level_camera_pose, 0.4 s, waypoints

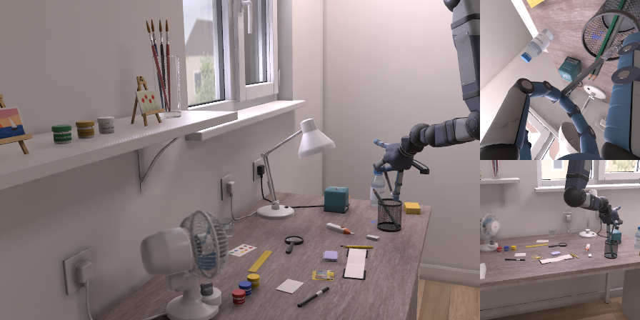R 493 397 1647, -21 61 77, -97 0 -26, 3, tips 0 -9 133, 111 0 133, 0 10 133, -109 0 134. Base. Camera 599, -1 20 98, 100 3 0
R623599662479561577403500474003t500500500i500500500m500500500r500500500 B500500500

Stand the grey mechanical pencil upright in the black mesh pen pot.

R622603666483575564404500474000t500501499i501500500m500499499r497500497
